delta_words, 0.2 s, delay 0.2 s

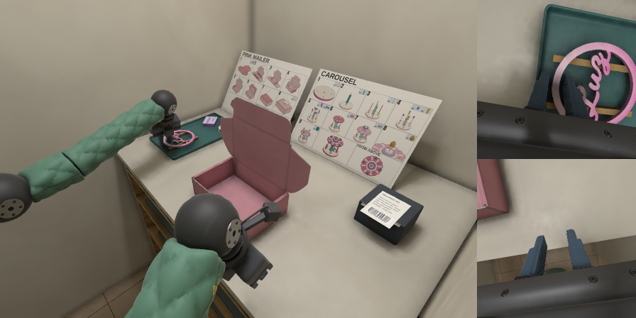R 17 468 294, 32 91 28, 66 0 -75, 30. L -311 559 908, -22 93 30, 81 0 59, 22. Base. Camera 589, -2 58 81, 100 3 0

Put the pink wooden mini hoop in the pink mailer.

R right 0 L right 0 close 3
